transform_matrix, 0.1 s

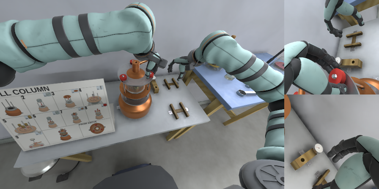R 533 -287 223, 0 0 -100, 98 21 0, 55, tips 13 5 104, 20 73 105, 6 73 105. L 500 -145 275, 0 0 -100, -71 70 0, 26, tips 12 -18 105, 20 -57 106, 6 -57 105. Base. Head -14 37. Camera 213 -22 525, 59 -19 -79, -23 -97 6
right matrix: -0.209 0.978 0.001 0.533 0.978 0.209 -0.002 -0.287 -0.002 0.000 -1.000 0.223; gripper: 0.055; thumb: 0.013 0.005 0.104; index: 0.020 0.073 0.105; middle: 0.006 0.073 0.105
left matrix: -0.702 -0.712 0.001 0.500 -0.712 0.702 -0.002 -0.145 0.001 -0.003 -1.000 0.275; gripper: 0.026; thumb: 0.012 -0.018 0.105; index: 0.020 -0.057 0.106; middle: 0.006 -0.057 0.105
base: 0.000 0.000 0.000
head: -0.245 0.647

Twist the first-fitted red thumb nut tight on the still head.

right index: 0.020 0.074 0.105
left matrix: -0.677 -0.736 0.000 0.500 -0.736 0.677 -0.001 -0.146 0.000 -0.001 -1.000 0.274; gripper: 0.022; thumb: 0.013 -0.020 0.105; index: 0.020 -0.052 0.106; middle: 0.006 -0.055 0.105
head: -0.245 0.649
